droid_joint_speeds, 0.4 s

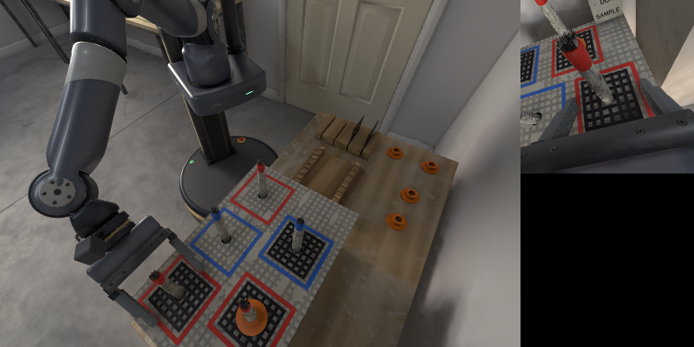R joints 40 66 52 59 52 83, 681 -324 180, 71 29 -64, 38 -92 0, 91. Torso joints 473. Base. Camera 850 -226 609, -56 27 -79, 50 86 -6

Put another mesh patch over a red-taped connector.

[0.01, -0.02, 0.03, 0.00, 0.00, -0.01, 0.13, 0.000, 0.000, 0.000, 0.000]
